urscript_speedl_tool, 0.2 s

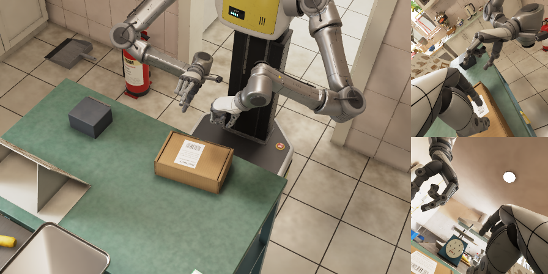R -12 1367 1333, -30 47 -83, -16 -88 -45, 42, tips 12 11 134, 16 91 136, 7 47 80, -11 43 71. L 124 1354 1243, 0 100 -1, 93 0 -36, 12, tips 15 -31 134, 16 -71 135, 7 -47 80, -11 -43 71. Base. Camera 2362, 4 75 66, 100 -5 0

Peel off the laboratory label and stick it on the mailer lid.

speedl(in_tool([0.000, 0.000, 0.000, 0.00, 0.00, 0.00]), a=5) # right
rq_move(151) # right
set_thumb([0.000, 0.000, 0.000]) # right
set_index([0.000, 0.000, 0.000]) # right
set_middle([0.000, 0.000, 0.000]) # right
set_ring([0.000, 0.000, 0.000]) # right
speedl(in_tool([0.008, 0.017, -0.009, 0.00, 0.00, 0.00]), a=5) # left
rq_move(226) # left
set_thumb([0.000, 0.000, 0.000]) # left
set_index([0.000, 0.000, 0.000]) # left
set_middle([0.000, 0.000, 0.000]) # left
set_ring([0.000, 0.000, 0.000]) # left
set_base([0.000, 0.000, 0.00])
